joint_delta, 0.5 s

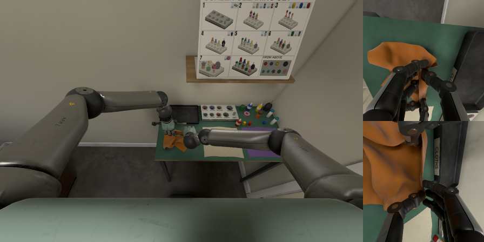R joints 52 26 -98 94 -17 -67 113, 564 -49 51, 66 -1 -75, 75 -1 66, 0, tips 0 -5 143, 23 5 146, 0 11 148, -23 4 145. L joints 76 15 -111 72 -57 -6 -34, 568 70 51, 6 -8 -99, 100 0 6, 0, tips 0 3 145, 23 2 145, 0 -14 149, -23 0 146. Torso joints 870. Base. Head 0 54. Camera 129 0 786, 58 0 -81, 0 -100 0

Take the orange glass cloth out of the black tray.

R505484498438515548483501t500504499i500499499m500493497r500500500 L490413477353476538463500t500490495i500500500m500511496r500502499 B500500500
